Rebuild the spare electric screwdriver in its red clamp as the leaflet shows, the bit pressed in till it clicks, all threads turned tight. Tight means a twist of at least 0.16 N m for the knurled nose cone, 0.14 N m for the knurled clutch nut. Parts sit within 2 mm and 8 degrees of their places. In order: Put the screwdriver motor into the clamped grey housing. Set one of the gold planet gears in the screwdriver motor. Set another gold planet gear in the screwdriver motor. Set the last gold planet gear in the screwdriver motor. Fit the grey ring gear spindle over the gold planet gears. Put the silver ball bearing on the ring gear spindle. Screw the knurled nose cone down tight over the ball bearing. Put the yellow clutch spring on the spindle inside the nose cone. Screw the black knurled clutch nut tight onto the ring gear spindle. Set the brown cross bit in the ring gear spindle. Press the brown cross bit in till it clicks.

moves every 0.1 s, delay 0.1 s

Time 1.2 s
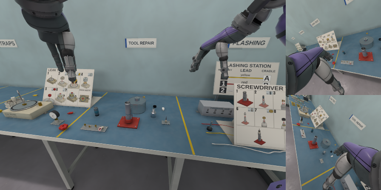C524 R556522346500600500449500586096t515488623i521606624m504606625r487607622e609521285 L451517325500600500551500414096t515512623i521394624m504394625r487393622e419498249 E469525

hold
E490500
E466498
E433497
E401495
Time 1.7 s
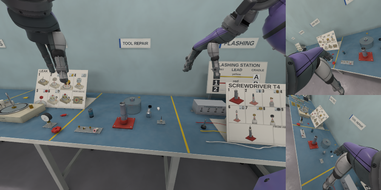C524 R547522350500600500443500582096t515488623i521606624m504606625r487607622e604521293 L444517321500600500557500418096t515512623i521394624m504394625r487393622e418498243 E465524

E379494
E371494
E380494
E404495
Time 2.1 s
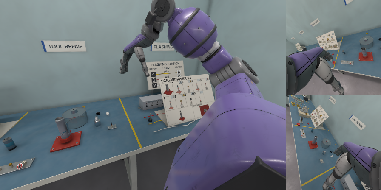C523 R481523358500600500410500544096t515488623i521606624m504606625r487607622e559521336 L405518283500600500590500456096t515512623i521394624m504394625r487393622e420499202 E436523

E439497
hold
hold
hold
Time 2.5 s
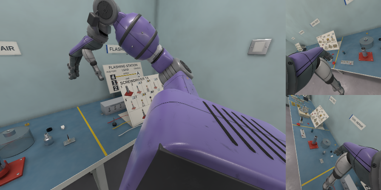C522 R446523349500600500402500518096t515488623i521606624m504606625r487607622e528522348 L394518255500600500598500482096t515512623i521394624m504394625r487393622e430499182 E420522

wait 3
E501500
E513503
E537508
E568515
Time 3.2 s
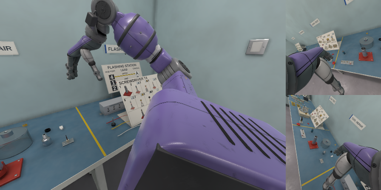C522 R449523350500600500402500521096t515488623i521606624m504606625r487607622e530522347 L394518258500600500598500479096t515512623i521394624m504394625r487393622e429499183 E421523

E600522
E626528
E644532
E654534
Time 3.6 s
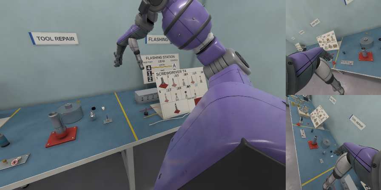C528 R505521360500600500420500560096t515488623i521606624m504606625r487607622e578519323 L417516299500600500580500440096t515512623i521394624m504394625r487393622e417497217 E446528

E654534
E645532
E625528
E598522
